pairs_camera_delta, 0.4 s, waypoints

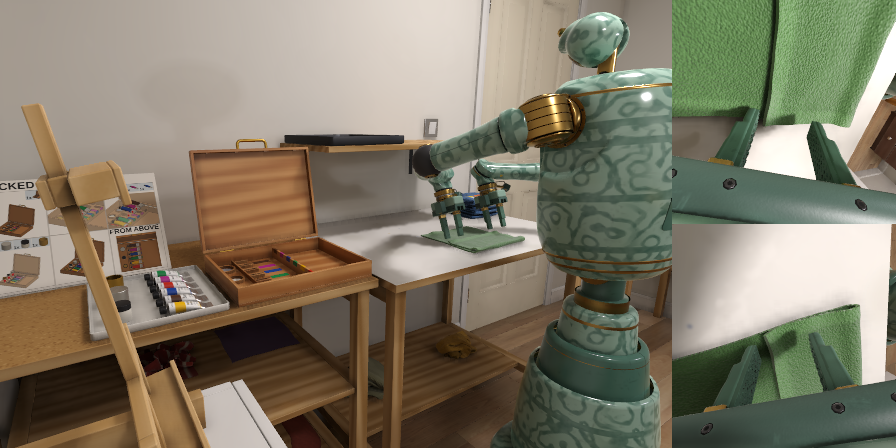R 597 3 1530, 20 98 -9, 48 -18 -86, 50. L 402 34 1405, 19 98 -10, 49 -18 -85, 50. Base. Camera 397, 0 -97 -23

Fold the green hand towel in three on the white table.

R: position x=-58 y=-19 z=+98 rotation rx=+13.9 ry=-2.0 rz=+8.3 grip=-10 | L: position x=-57 y=-19 z=+98 rotation rx=+13.8 ry=-1.9 rz=+8.1 grip=-10 | base forward=+0 left=+0 turn_left=+0.0
